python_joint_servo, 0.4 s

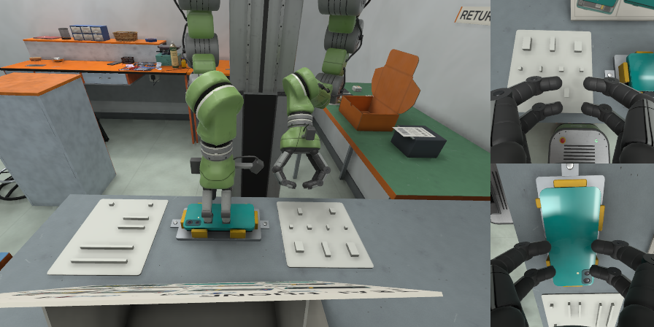R joints -11 -13 61 63 123 144 134, 484 -118 55, 0 0 -100, 100 1 0, 46, tips 18 -32 132, 18 30 131, -18 30 131, -18 -30 131. L joints -32 -46 54 102 133 93 -87, 436 71 76, 62 0 -79, 0 -100 0, 24, tips 19 20 131, 18 -20 131, -18 -20 131, -18 20 131. Torso joints 744. Base. Camera 861 -71 440, -82 2 -57, 0 100 3
right.servo_j([-0.197, -0.221, 1.066, 1.093, 2.142, 2.513, 2.332])
right.gripper.move(0.046)
right.move_thumb(0.018, -0.032, 0.132)
right.move_index(0.018, 0.030, 0.131)
right.move_middle(-0.018, 0.030, 0.131)
right.move_ring(-0.018, -0.030, 0.131)
left.servo_j([-0.563, -0.806, 0.949, 1.784, 2.314, 1.619, -1.514])
left.gripper.move(0.024)
left.move_thumb(0.019, 0.020, 0.131)
left.move_index(0.018, -0.020, 0.131)
left.move_middle(-0.018, -0.020, 0.131)
left.move_ring(-0.018, 0.020, 0.131)
torso.move(0.744)
base.move(0.000, 0.000, 0.000)

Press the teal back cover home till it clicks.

right.servo_j([-0.198, -0.212, 1.024, 1.109, 2.168, 2.480, 2.359])
right.move_thumb(0.018, -0.031, 0.130)
right.move_index(0.018, 0.031, 0.131)
right.move_middle(-0.018, 0.031, 0.131)
right.move_ring(-0.018, -0.031, 0.131)
